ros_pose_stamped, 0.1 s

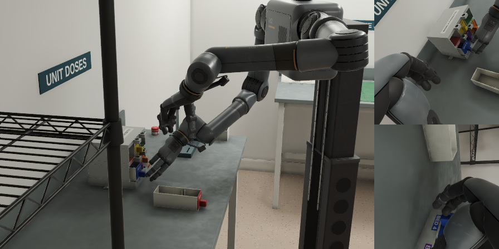R 549 -56 44, 63 -28 -73, 41 91 0, 71, tips 17 3 124, 28 90 125, 6 90 125, -13 41 67. L 522 290 310, 1 1 -100, -58 81 1, 72, tips 17 -2 124, 28 -91 125, 6 -91 124, -13 -40 66. Base. Camera 764 1594 771, -19 -93 -31, -98 20 0
right_pose: {position: {x: 0.5494, y: -0.0559, z: 0.0443}, orientation: {x: 0.194, y: 0.909, z: -0.077, w: 0.362}}
right_gripper: {position: 0.0712}
right_thumb: {thumb_x: 0.0166, thumb_y: 0.0027, thumb_z: 0.1237}
right_index: {index_x: 0.0275, index_y: 0.0903, index_z: 0.1246}
right_middle: {middle_x: 0.0056, middle_y: 0.0905, middle_z: 0.1249}
right_ring: {ring_x: -0.0131, ring_y: 0.0405, ring_z: 0.0669}
left_pose: {position: {x: 0.5223, y: 0.2902, z: 0.3105}, orientation: {x: -0.305, y: 0.952, z: 0.005, w: 0.005}}
left_gripper: {position: 0.0722}
left_thumb: {thumb_x: 0.0167, thumb_y: -0.0023, thumb_z: 0.1238}
left_index: {index_x: 0.0276, index_y: -0.0908, index_z: 0.1250}
left_middle: {middle_x: 0.0056, middle_y: -0.0911, middle_z: 0.1241}
left_ring: {ring_x: -0.0131, ring_y: -0.0401, ring_z: 0.0664}
base: {forward: 0.0000, left: 0.0000, turn_left: 0.000}

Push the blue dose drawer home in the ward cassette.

right_pose: {position: {x: 0.5514, y: -0.0571, z: 0.0451}, orientation: {x: 0.194, y: 0.909, z: -0.077, w: 0.362}}
right_thumb: {thumb_x: 0.0167, thumb_y: 0.0024, thumb_z: 0.1237}
right_index: {index_x: 0.0278, index_y: 0.0904, index_z: 0.1245}
right_middle: {middle_x: 0.0056, middle_y: 0.0906, middle_z: 0.1249}
right_ring: {ring_x: -0.0132, ring_y: 0.0405, ring_z: 0.0670}
left_pose: {position: {x: 0.5224, y: 0.2900, z: 0.3105}, orientation: {x: -0.305, y: 0.952, z: 0.005, w: 0.005}}
left_gripper: {position: 0.0723}
left_thumb: {thumb_x: 0.0167, thumb_y: -0.0024, thumb_z: 0.1238}
left_index: {index_x: 0.0278, index_y: -0.0912, index_z: 0.1250}
left_middle: {middle_x: 0.0056, middle_y: -0.0912, middle_z: 0.1240}
left_ring: {ring_x: -0.0132, ring_y: -0.0402, ring_z: 0.0661}
